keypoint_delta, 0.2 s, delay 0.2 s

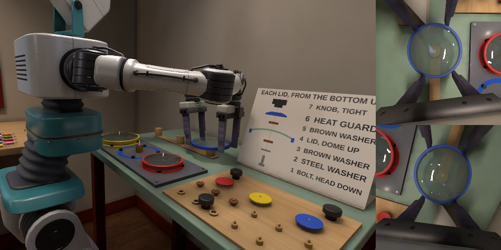R 168 256 890, -1 100 0, 66 1 75, 86. L 46 260 996, 12 99 -10, -66 0 -75, 85. Base. Camera 308, 1 19 98, 100 -4 0

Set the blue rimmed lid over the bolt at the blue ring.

R427477497499499508499499496 L437475496503500504503500492 B500500500
